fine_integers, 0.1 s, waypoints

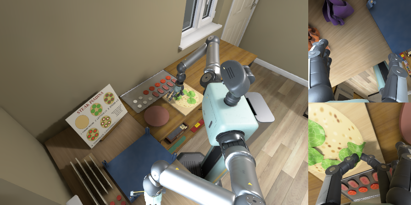R 220 -468 94, 3 -3 -100, 94 34 1, 0, tips 0 -11 146, 23 81 143, 0 7 147, -23 82 143. L 450 368 295, 0 0 -100, 0 -100 0, 126, tips 0 76 145, 23 -74 147, 0 -74 147, -23 -74 147. Base. Camera 457 542 1216, -2 -64 -77, -100 3 1
22021,-46809,9413,17791,25389,-189,1,0,-1067,14569,2303,8129,14326,0,704,14742,-2303,8168,14332,45016,36760,29548,31410,11,-36,12610,0,7575,14485,2303,-7409,14653,0,-7409,14653,-2303,-7409,14653,0,0,0

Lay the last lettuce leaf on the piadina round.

16211,-45470,7104,19146,24866,-129,0,0,-464,14267,2303,8652,14114,0,-114,14425,-2303,8668,14032,45042,36749,29552,31413,20,-16,12610,0,7575,14485,2303,-7410,14652,0,-7410,14652,-2303,-7410,14652,35,31,0
